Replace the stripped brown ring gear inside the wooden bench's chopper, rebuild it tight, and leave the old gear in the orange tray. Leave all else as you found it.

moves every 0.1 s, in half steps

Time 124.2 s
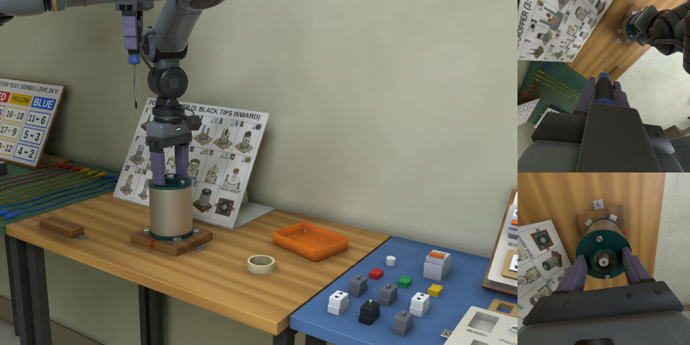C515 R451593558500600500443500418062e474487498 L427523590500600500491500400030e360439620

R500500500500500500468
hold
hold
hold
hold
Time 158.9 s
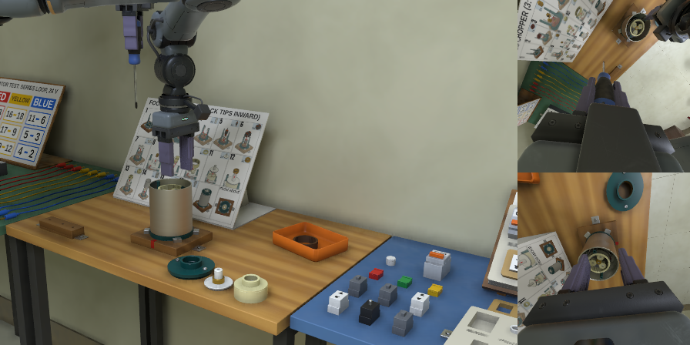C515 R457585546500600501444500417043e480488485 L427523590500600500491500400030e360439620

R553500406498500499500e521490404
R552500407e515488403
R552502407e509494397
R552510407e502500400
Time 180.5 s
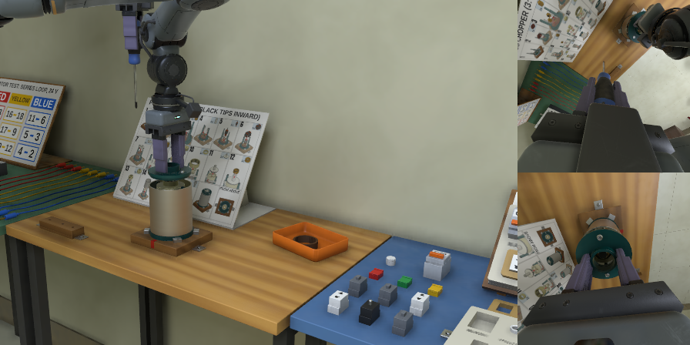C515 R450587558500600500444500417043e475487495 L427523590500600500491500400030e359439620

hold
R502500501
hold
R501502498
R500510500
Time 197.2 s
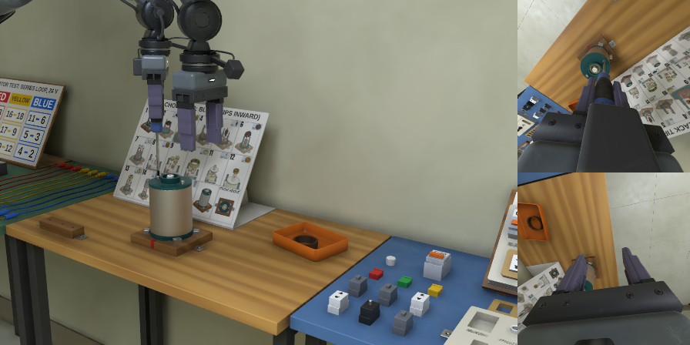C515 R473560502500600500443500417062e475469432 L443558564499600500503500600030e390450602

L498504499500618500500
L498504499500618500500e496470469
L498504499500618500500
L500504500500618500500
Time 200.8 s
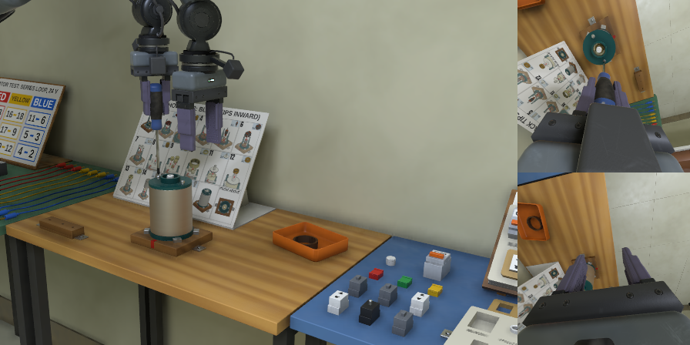C515 R473560502500600500443500417062e475469432 L443556564501600500411501455030e391463612

L500502500499388502500
L500506500499406502500
L500512500500440500500
L500510500500514500500
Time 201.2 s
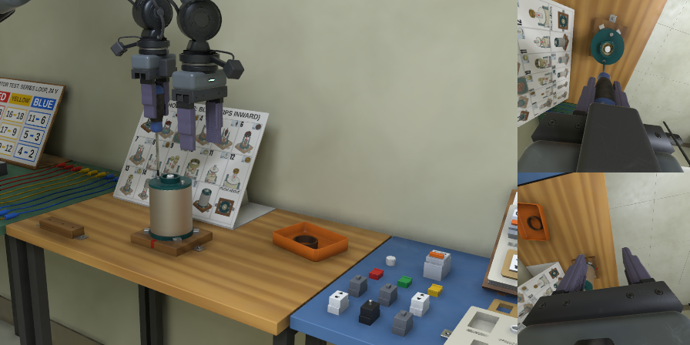C515 R473560502500600500444500417062e475469432 L443557564501600500448500415030e392466613

L500504500500582500500
L500504500500612500500
L498504499501618498500
L498504499501618498500e494470487
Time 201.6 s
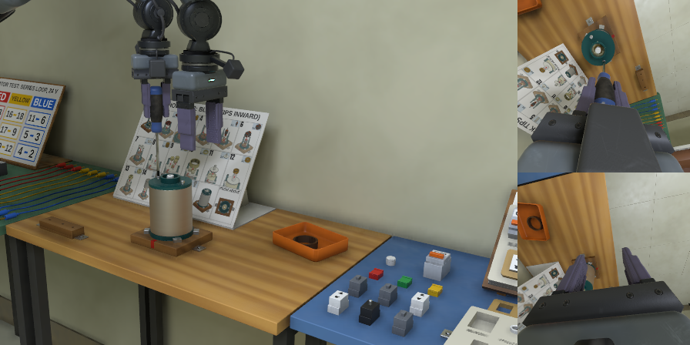C515 R473560502500600500444500417062e475469432 L443558564500600499402500480030e392463612

L500504500500618500500
L500504500500620500500
L498504499501620498500e497472482
L498504499501618498500
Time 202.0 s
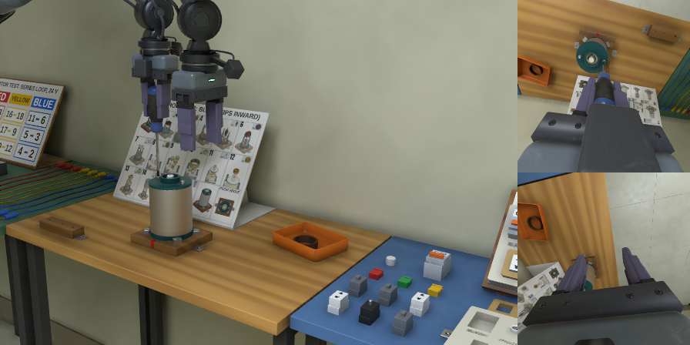C515 R473560502500600500444500417062e475469432 L443558564500600499424500565030e391457608

L498504499500618500500e498470477
L500504500500618500500
L498504499500620500500
L498504499500618500500e496470473
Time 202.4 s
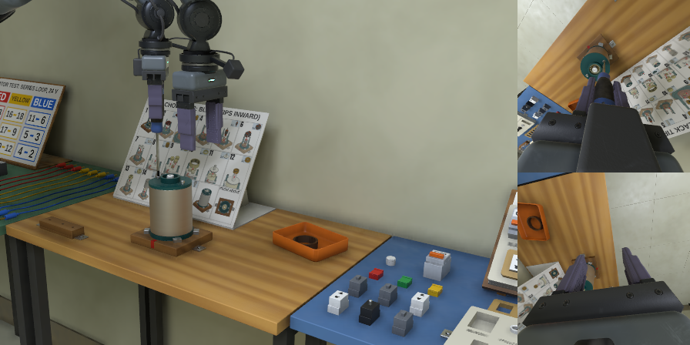C515 R473560502500600500443500417062e475469432 L443558564499600500503500600030e390451603

L498504499498618499500
L498504499500618500500
L498504499500618500500e498472466
L498504499500618500500
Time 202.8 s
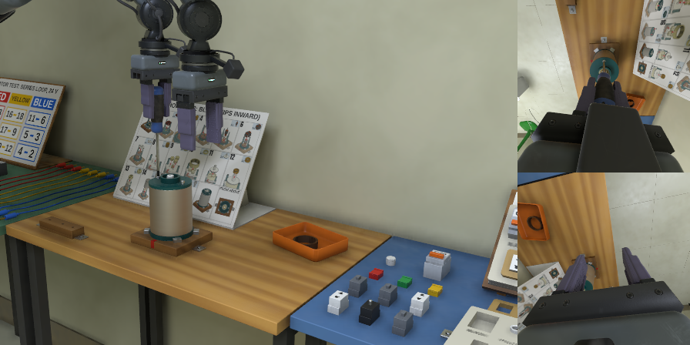C515 R473560502500600500443500417062e475469432 L443558564499600500580501560030e389444596

L498504499500618500500
L498504499500618500500
L500504500500618500500
L500504500500618500500e498492485
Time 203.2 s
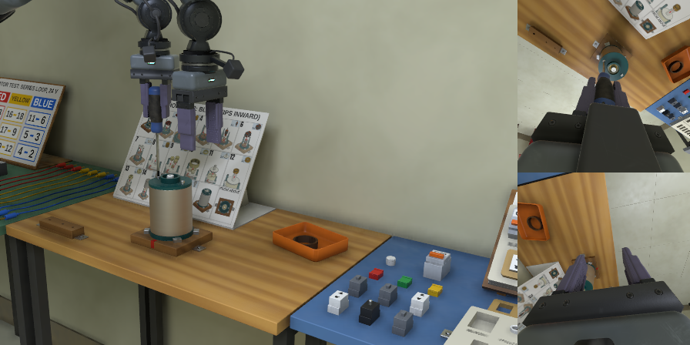C515 R473560502500600500443500417062e475469432 L443558564500600501597501475030e389439589

L498504499500610500500
L498504499500568500500e499496494
L500504500500524500500
hold
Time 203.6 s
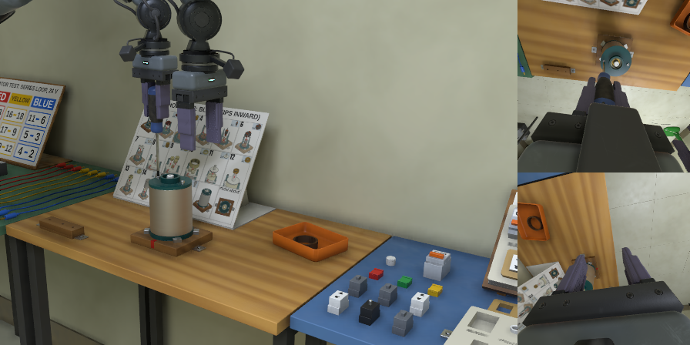C515 R473560502500600500444500417062e475469432 L443558564500600501578501438030e388438588

hold
L498496499500478500500
L498490499500450500500e498512529
L500490500500418500500e501526546
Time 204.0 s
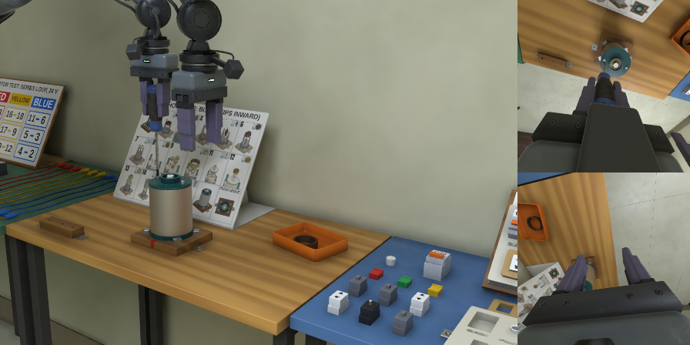C515 R473560502500600500443500417062e475469432 L443557564500600501592501461030e388440591

L501496503500394500500e504530543
L500500500500386500500
L501500498500386500500
L500498500500384500500
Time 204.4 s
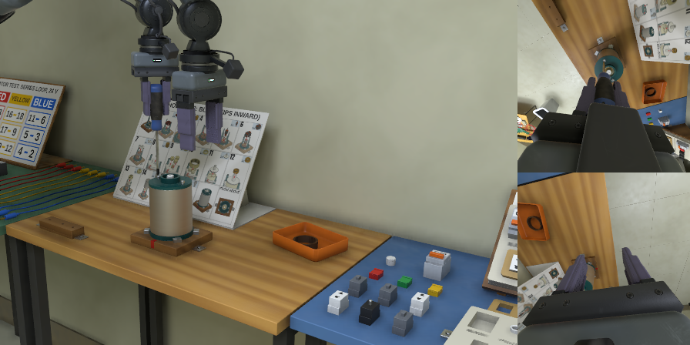C515 R473560502500600500443500417062e474470432 L443556564499600500589501545030e389446599

L500500500500384500500
L500500500500384500500e505524522
L501500498500384500500
L500500500500382500500
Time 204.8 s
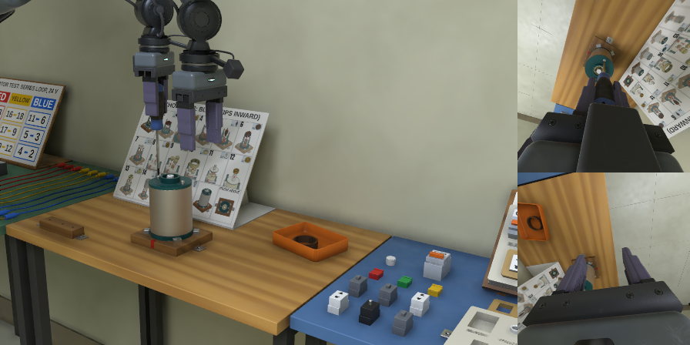C515 R473560502500600500443500417062e475469432 L443556564499600499520501598030e390452605

L498500499502382501500
L500500500502384501500e505524515
L500500500500384500500e501518513
L500500500500384500500e500516512
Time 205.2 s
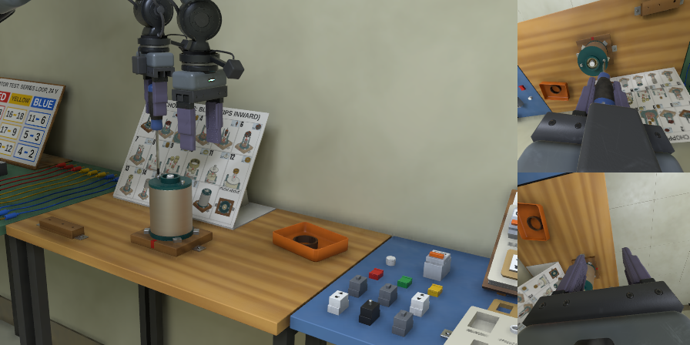C515 R473560502500600500444500417062e475469432 L443556564500600499436500577030e391458609

L500500500500384500500
L502500501500384500500e503526514
L500500500500384500500
L501500498500384500500
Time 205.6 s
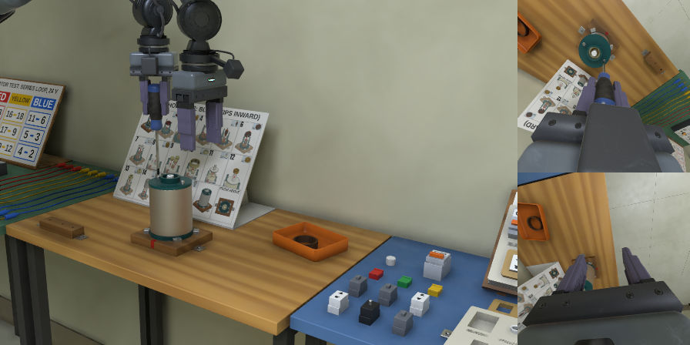C515 R473560502500600500444500417062e475469432 L443556564501600499400501498030e391464612

L501500498500384500500
L500500500499382502500
L499500502499386502500
L500506500500408500500
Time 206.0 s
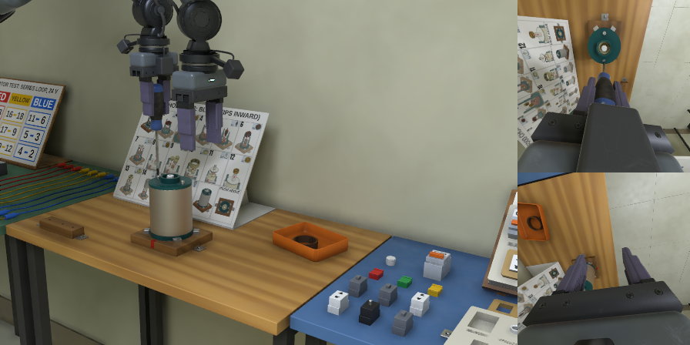C515 R473560502500600500444500417062e475469432 L443557564501600500437500423030e392471614

L500512500500442500500
L500510500500512500500e501498498
L500504500500582500500e499482494
L501504498500612500500
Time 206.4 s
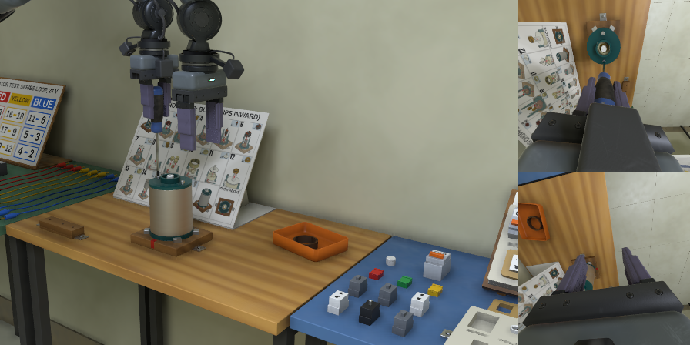C515 R473560502500600500444500417062e475469432 L443558564500600499420500441030e393471614

L501504498501616498500e495474492
L498504499499618497500
L498504499498618499500
L499504497500618500500
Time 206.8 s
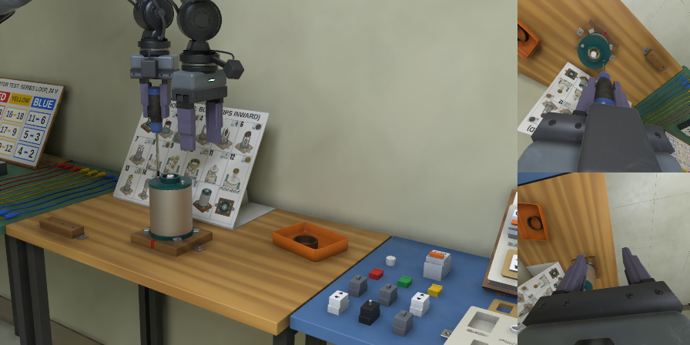C515 R473560502500600500444500417062e475469432 L443558564500600499403500526029e392466613

L499504497500618500500e498470485
L498504499498618499500
L498504499498616499500
L498504499501616498500
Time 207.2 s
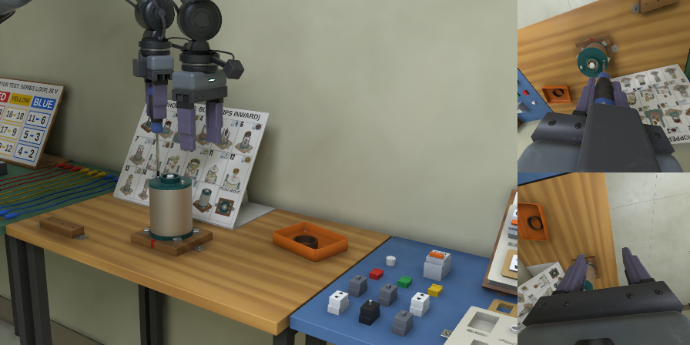C515 R473560502500600500444500417062e475469432 L443558564499600499459500591029e391460609

L498504499500618500500e497468479
L498504499500618500500
L498504499500618500500
L498504499500618500500
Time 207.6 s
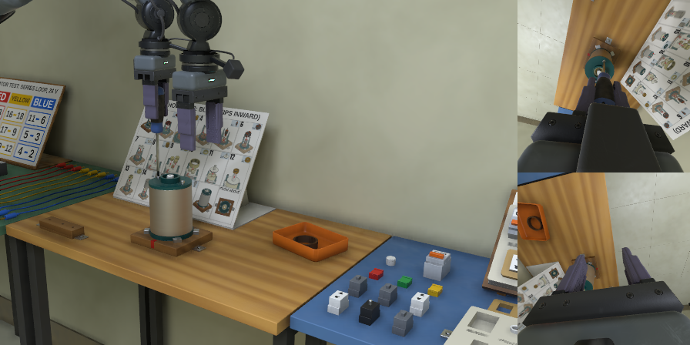C515 R473560502500600500443500417062e475469432 L443558564499600500547501588029e391453605

L498504499500616500500e497470475
L498504499500616500500
L498504499500618500500
L498504499500618500500
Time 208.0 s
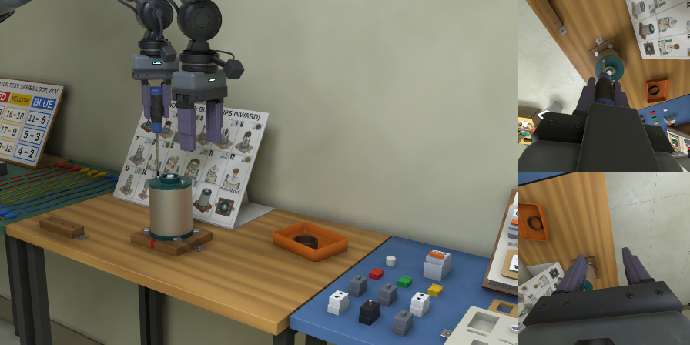C515 R473560502500600500443500417062e475469432 L443558564499600501598501519029e390447599

L498504499500618500500e495472466
L500504500500616500500
L498504499500608500500
L498504499501568498500
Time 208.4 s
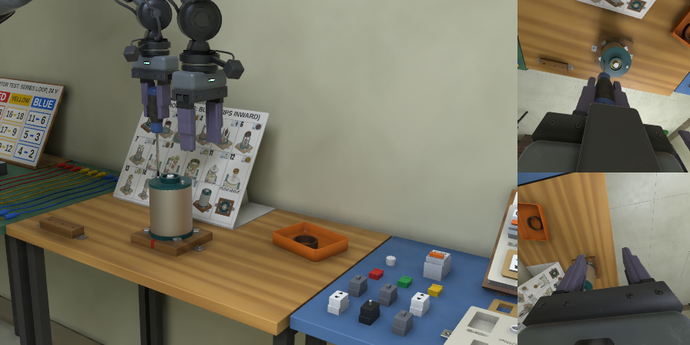C515 R473560502500600500444500417062e475469432 L443558564500600501581500441029e389441593

hold
L500504500500504500500
hold
hold
